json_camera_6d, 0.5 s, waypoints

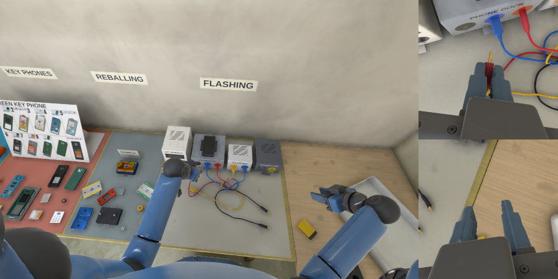R 420 208 758, -24 8 97, 91 -34 25, 34. L -59 143 869, 26 20 95, 85 42 -32, 10. Base. Camera 896, 0 -59 -81
{"right": {"position": [0.420, 0.208, 0.758], "rotation": [-0.347, -0.938, -0.009, 0.907, -0.338, 0.249], "gripper": 0.034}, "left": {"position": [-0.059, 0.143, 0.869], "rotation": [0.464, -0.884, 0.065, 0.849, 0.422, -0.320], "gripper": 0.010}, "base": [0.000, 0.000, 0.000]}

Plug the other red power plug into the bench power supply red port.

{"right": {"position": [0.420, 0.208, 0.758], "rotation": [-0.347, -0.938, -0.008, 0.908, -0.338, 0.249], "gripper": 0.034}, "left": {"position": [-0.191, 0.126, 0.910], "rotation": [0.091, -0.986, 0.137, 0.995, 0.083, -0.064], "gripper": 0.000}, "base": [0.000, 0.000, 0.000]}
